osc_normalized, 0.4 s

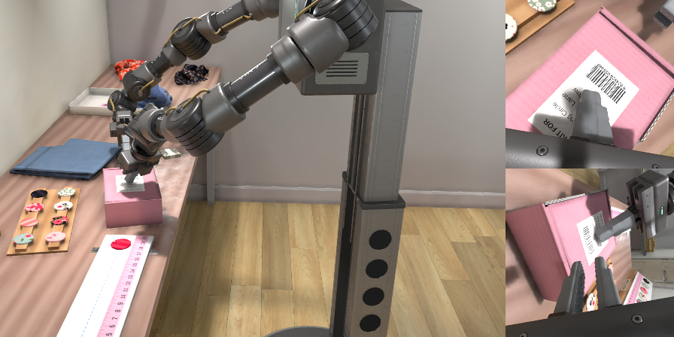R 562 -261 120, -11 90 -42, -5 42 91, 14. L 547 -133 90, 35 -46 -82, -80 -60 0, 0. Base. Camera 395 1449 809, -11 -91 -40, -99 12 2

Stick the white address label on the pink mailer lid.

[0.000, 0.000, 0.000, 0.000, 0.000, 0.000, 0.74, 0.026, -0.190, 0.066, 0.000, 0.000, 0.000, 1.00, 0.000, 0.000, 0.000]
